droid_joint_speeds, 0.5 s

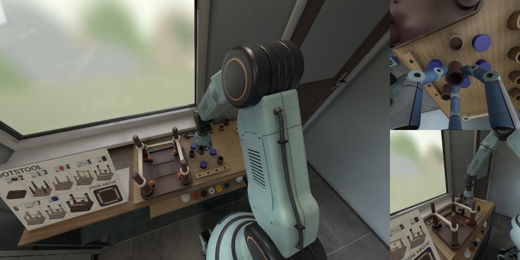R joints -3 29 115 -1 30 56, 438 26 98, 0 -1 -100, 62 -78 0, 29, tips 0 -24 146, 20 11 146, -18 11 146. Torso joints 313. Base. Camera 44 187 743, 63 -19 -75, -29 -96 0

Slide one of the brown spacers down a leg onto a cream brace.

[-0.30, -0.34, -0.10, -0.04, 0.45, -0.29, 0.90, 0.000, 0.000, 0.000, 0.000, 0.000, 0.000, 0.000, 0.000, 0.000, 0.000, 0.000, 0.000, 0.000]
